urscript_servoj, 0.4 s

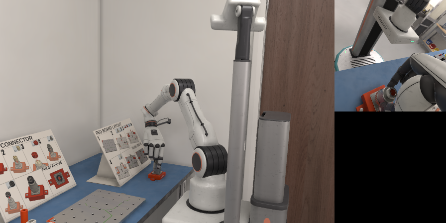R joints 44 39 78 -36 122 147, 427 -349 76, 1 -1 -100, -59 81 -1, 22, tips 22 36 177, 22 95 178, 9 64 89, -14 61 79, -31 59 72. Torso joints 505. Base. Camera -217 1196 614, 36 -92 -15, -93 -36 3
servoj([0.7659, 0.6868, 1.3626, -0.6246, 2.1264, 2.5635])
rq_move(214)
set_thumb([0.022, 0.036, 0.177])
set_index([0.022, 0.095, 0.178])
set_middle([0.009, 0.064, 0.089])
set_ring([-0.014, 0.061, 0.079])
set_little([-0.031, 0.059, 0.072])
set_torso([0.505])
set_base([0.000, 0.000, 0.0000])

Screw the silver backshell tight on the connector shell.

servoj([0.5979, 0.6012, 1.5074, -0.9325, 1.9713, 2.0995])
rq_move(210)
set_thumb([0.021, 0.035, 0.177])
set_index([0.022, 0.095, 0.177])
set_ring([-0.014, 0.062, 0.079])
set_little([-0.030, 0.059, 0.073])
set_base([0.000, 0.000, -0.0003])
